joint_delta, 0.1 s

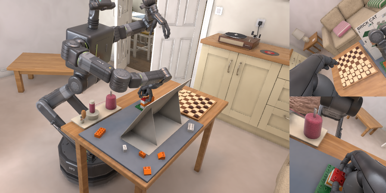R joints 83 9 -88 71 108 -99 -91, 416 -14 70, 0 -22 -98, -93 35 -7, 15, tips 18 25 106, 18 66 105, 6 45 63, -10 43 56, -22 42 51. L joints 112 62 -52 123 95 -106 51, 378 245 427, 0 0 -100, -98 17 0, 96, tips 15 12 123, 21 -106 124, 4 -106 125, -13 -107 122, -28 -104 102. Torso joints 205. Base. Camera 832 -1169 785, -30 82 -49, 92 38 8

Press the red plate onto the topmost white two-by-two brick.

R499501499502500500502485t499510497i501490497m500500500r500500500l500500500 L502499501499501499500500 B500500500
